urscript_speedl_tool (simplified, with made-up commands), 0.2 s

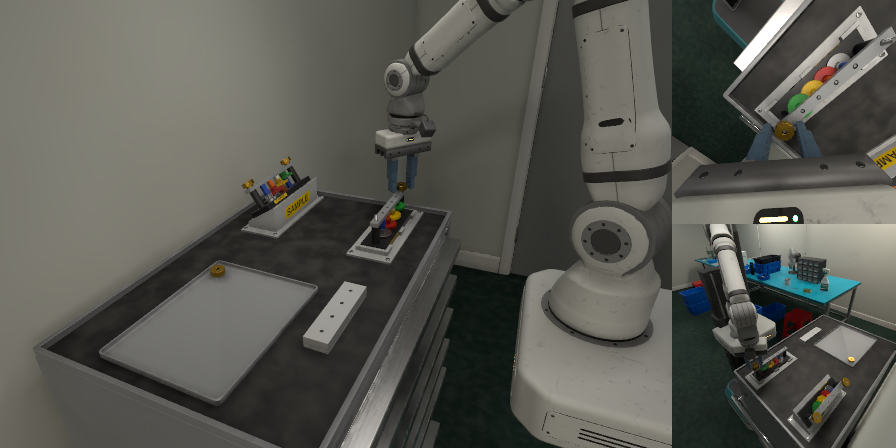R 133 375 916, 0 100 0, -89 0 -45, 34. Base. Camera 457, -1 46 89, 100 2 0

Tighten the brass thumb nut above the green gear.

speedl(in_tool([0.000, 0.000, 0.000, 0.00, 0.00, -0.02]), a=5)
rq_move(254)
set_base([0.000, 0.000, 0.00])
